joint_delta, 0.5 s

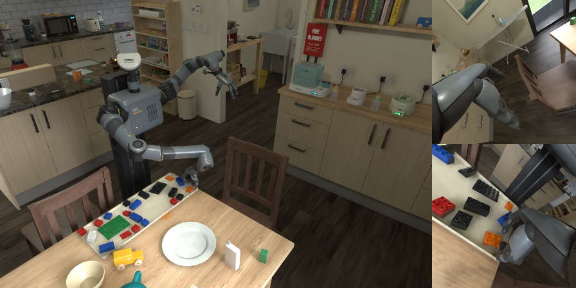R joints 68 22 -70 67 103 -103 -123, 506 -27 36, 0 0 -100, -100 -3 0, 9, tips 17 27 108, 25 61 109, 6 44 75, -13 40 67. L joints 97 125 -70 115 -80 78 -151, 432 379 432, 1 0 -100, -97 -26 -1, 96, tips 17 13 122, 29 -106 123, 6 -107 125, -18 -107 121. Torso joints 607. Base. Camera 1450 -943 1106, -54 66 -52, 77 64 0

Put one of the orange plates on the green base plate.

R481491493474484518486491t500507500i499490500m500500499r500500500 B500500500
